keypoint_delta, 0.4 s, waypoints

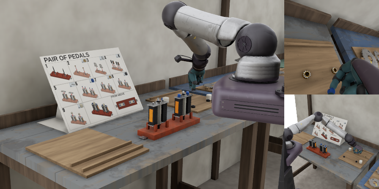R 244 407 1742, 0 100 1, -4 -1 100, 1, tips 18 34 106, 19 57 108, 6 44 66, -10 41 59, -21 39 54. Base. Camera 1261, 0 24 97, 100 -1 0

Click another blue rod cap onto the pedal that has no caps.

R437474406502500503496500493t500504498i501494497m500501497r500501498l500501498 B500500500
